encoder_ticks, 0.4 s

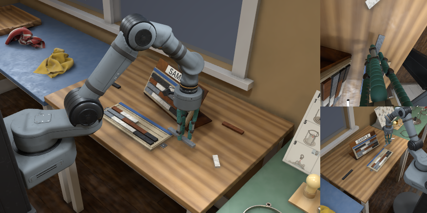R joints 34 -12 33 103 -17 55 1, 523 -228 61, -5 -1 -100, -57 -82 4, 29. Torso joints 740. Base. Camera -255 -853 875, 59 57 -57, 70 -71 1
2429,1909,2426,3215,1854,2670,2059,29,740,0,0,2048

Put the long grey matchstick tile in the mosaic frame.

2360,1867,2367,3345,1861,2644,2143,19,740,0,0,2048
